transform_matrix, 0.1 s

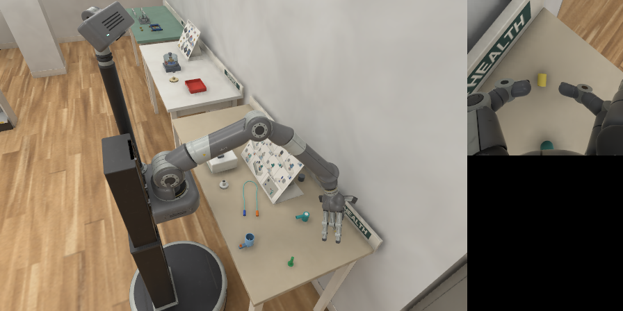R 766 -297 69, 22 -43 -88, -81 -58 8, 42, tips 0 -34 158, 30 125 157, 0 31 160, -30 123 158. Base. Camera 0 -812 1169, 29 69 -67, 93 -36 3
matrix: 0.543 -0.811 0.216 0.766 -0.693 -0.578 -0.430 -0.297 0.473 0.084 -0.877 0.069; gripper: 0.042; thumb: 0.000 -0.034 0.158; index: 0.030 0.125 0.157; middle: 0.000 0.031 0.160; ring: -0.030 0.123 0.158
base: 0.000 0.000 0.000

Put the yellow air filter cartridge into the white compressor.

matrix: 0.546 -0.805 0.233 0.766 -0.681 -0.588 -0.436 -0.297 0.488 0.079 -0.869 0.055; index: 0.030 0.124 0.158; middle: 0.000 0.032 0.160; ring: -0.030 0.125 0.158
